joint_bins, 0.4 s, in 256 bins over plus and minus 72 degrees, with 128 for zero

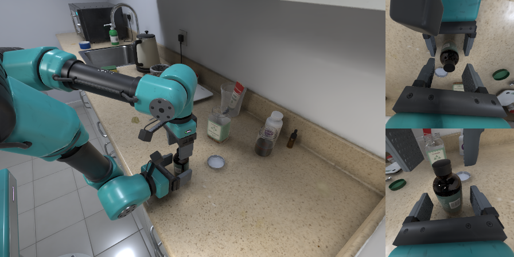R joints 0 35 132 -5 -67 161, 637 -258 50, 98 12 -14, 12 -99 0, 80. L joints -44 67 48 -14 80 -136, 646 -257 130, 0 0 -100, 8 100 0, 60. Camera 421 -617 518, 48 64 -61, 81 -59 2

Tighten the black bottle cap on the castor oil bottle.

128 118 143 127 122 127 217 125 116 135 129 133 129 162
